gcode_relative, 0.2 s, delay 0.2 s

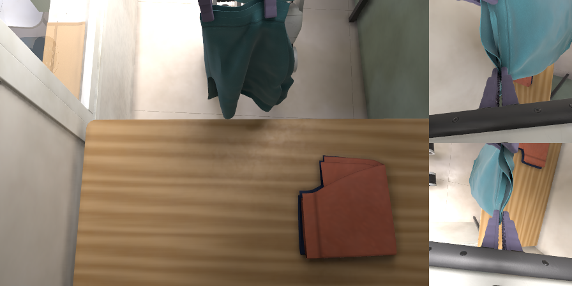R 458 -225 496, 36 13 -92, 93 -6 35, 7. L 462 -93 495, 73 7 -68, -68 3 -73, 5. Base. Camera 923 -240 1193, -25 2 -97, 6 100 0

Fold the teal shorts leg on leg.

T1 G91 G1 X-3.8 Y-6.2 Z-20.3 A0.3 B1.2 C0.4 S8.0
T2 G91 G1 X-3.3 Y-6.1 Z-20.3 A-0.1 B1.2 C0.0 S4.1
